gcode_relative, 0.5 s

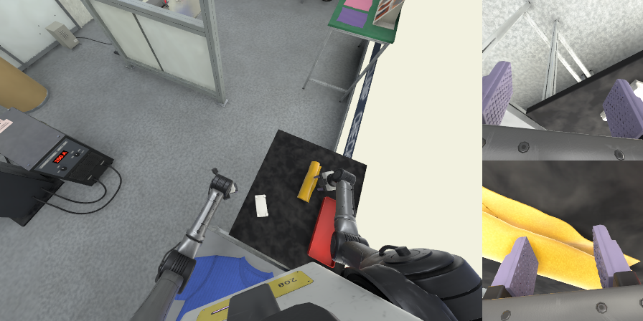R 277 -515 45, 16 15 -98, -98 12 -14, 58. L 380 11 116, 0 0 -100, 0 -100 0, 94. Base. Camera 213 -18 954, 34 -11 -93, -31 -95 0

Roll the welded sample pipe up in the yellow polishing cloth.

T1 G91 G1 X24.8 Y23.5 Z29.6 A0.0 B0.0 C0.0 S57.8
